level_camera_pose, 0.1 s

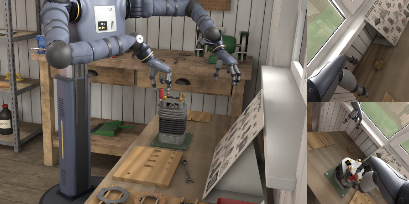R 48 399 1504, 4 100 -1, 99 -4 9, 17, tips 15 25 124, 15 69 125, 7 43 72, -10 41 63, -21 39 58. L 341 401 1697, -1 100 0, -73 -1 68, 94, tips 15 8 124, 24 -101 125, 6 -101 125, -10 -41 66, -21 -39 60. Base. Camera 608, 1 29 96, 100 -4 0
R512600626504600499599496509017t500500500i500500500m500500500r500500500l500500500 L585600674499600500427499568094t500500500i500500500m500500500r500500500l500500500 B500500500

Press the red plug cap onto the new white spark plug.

Rm499500502r500500503l500500502 Lm500501500
